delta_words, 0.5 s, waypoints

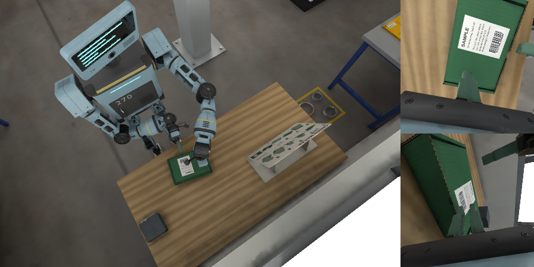R -214 1326 419, 30 35 -89, 10 -94 -33, 12. L -101 1291 339, -13 99 -4, -33 -1 94, 0. Base. Camera 1435, -7 93 37, 100 7 0

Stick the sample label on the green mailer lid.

R left 11 down 25 away 21 ccw 28 L left 65 down 40 near 48 tipaway 3 tipright 7 B500500500
